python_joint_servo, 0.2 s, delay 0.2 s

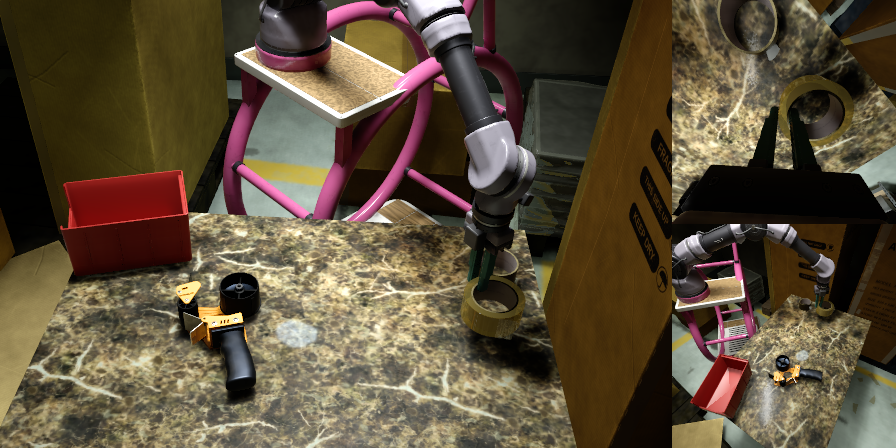R joints -78 65 -4 62 -12 62 67, 393 628 105, 0 0 -100, 17 98 0, 16. Camera 1248 1140 1015, -54 -56 -64, -74 67 3
arm.servo_j([-1.369, 1.130, -0.069, 1.089, -0.213, 1.083, 1.173])
arm.gripper.move(0.016)

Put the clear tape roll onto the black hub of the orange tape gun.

arm.servo_j([-1.291, 0.966, -0.066, 1.301, -0.202, 1.025, 1.107])
arm.gripper.move(0.000)
